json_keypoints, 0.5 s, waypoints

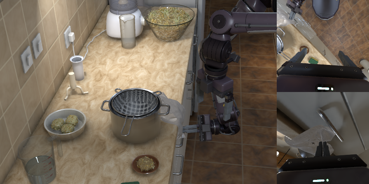R 386 -323 843, 86 -51 -1, 29 52 -81, 2. L 524 -12 1206, 0 0 -100, 0 100 0, 110. Camera 1318 781 2029, -45 -69 -56, -82 57 -4
{"right": {"points": [282.3, -261.9, 844.1, 382.2, -328.9, 851.5, 388.8, -317.5, 833.6]}, "left": {"points": [523.8, -11.9, 1325.9, 523.6, 53.3, 1206.1, 523.6, -76.7, 1205.8]}}

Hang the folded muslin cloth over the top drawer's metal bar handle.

{"right": {"points": [291.3, -271.7, 833.2, 391.5, -337.1, 846.9, 398.0, -327.4, 830.6]}, "left": {"points": [523.5, -11.5, 1326.0, 523.4, 53.6, 1206.0, 523.4, -76.4, 1206.0]}}
